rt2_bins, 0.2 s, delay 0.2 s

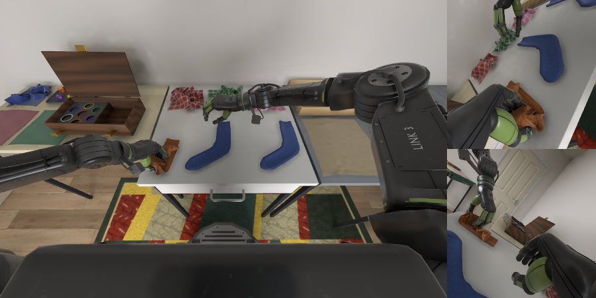R 538 51 864, 5 53 -85, 8 84 53, 21, tips 15 29 124, 21 65 125, 4 65 125, -12 65 122, -27 67 109. L 369 247 802, -3 2 -100, -89 46 3, 29, tips 15 -23 125, 21 -68 125, 4 -67 126, -13 -68 122, -27 -71 109. Base. Head 0 55. Camera 94 2 1293, 57 0 -82, 0 -100 0

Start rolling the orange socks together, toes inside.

0 128 128 128 128 128 128 198 128 128 128 128 128 128 128 128 128 128 128 128 128 128 128 130 127 130 137 147 131 229 129 119 126 128 132 127 128 130 127 128 128 128 128 128 128 128 128 128 128 128
